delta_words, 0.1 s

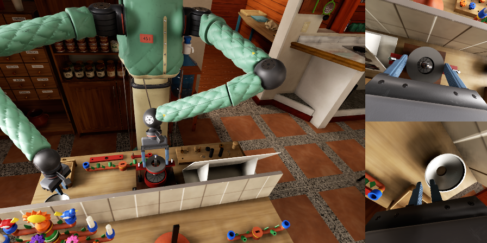R -464 889 516, 0 100 0, -31 0 -95, 20. L -56 775 604, 11 86 -49, -98 0 -21, 92. Base. Camera 975, 6 65 76, 100 -9 0

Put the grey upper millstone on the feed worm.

R right 0 L down 27 tipaway 0 close 11 B500500500
